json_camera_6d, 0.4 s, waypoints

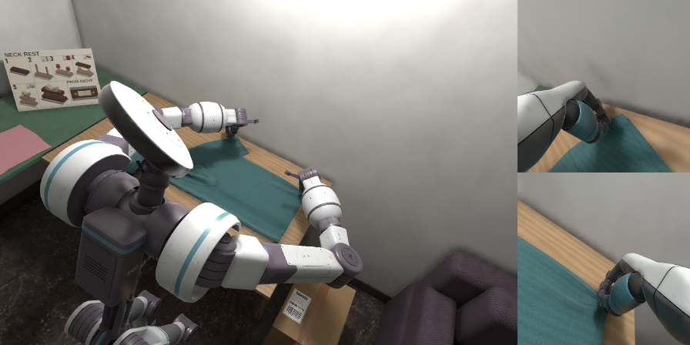R 222 89 1654, -15 66 73, 48 -60 64, 0, tips 22 56 150, 31 67 154, 6 66 153. L -155 -210 1827, -17 66 74, 36 74 -58, 0, tips 21 -57 150, 31 -66 154, 7 -63 152. Base. Camera 2027, 15 -68 -72
{"right": {"position": [0.222, 0.089, 1.654], "rotation": [-0.866, -0.446, 0.226, 0.477, -0.601, 0.641], "gripper": 0.000, "thumb": [0.022, 0.056, 0.150], "index": [0.031, 0.067, 0.154], "middle": [0.006, 0.066, 0.153]}, "left": {"position": [-0.155, -0.210, 1.827], "rotation": [0.920, -0.166, 0.355, 0.355, 0.735, -0.577], "gripper": 0.000, "thumb": [0.021, -0.057, 0.150], "index": [0.031, -0.066, 0.154], "middle": [0.007, -0.063, 0.152]}, "base": [0.000, 0.000, 0.000]}

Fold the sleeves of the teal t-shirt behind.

{"right": {"position": [0.222, 0.083, 1.641], "rotation": [-0.867, -0.444, 0.227, 0.480, -0.618, 0.623], "gripper": 0.000, "thumb": [0.024, 0.074, 0.142], "index": [0.029, 0.053, 0.147], "middle": [0.006, 0.060, 0.150]}, "left": {"position": [-0.155, -0.225, 1.796], "rotation": [0.955, -0.085, 0.283, 0.244, 0.766, -0.595], "gripper": 0.000, "thumb": [0.024, -0.074, 0.142], "index": [0.029, -0.050, 0.147], "middle": [0.006, -0.060, 0.151]}, "base": [0.000, 0.000, 0.000]}
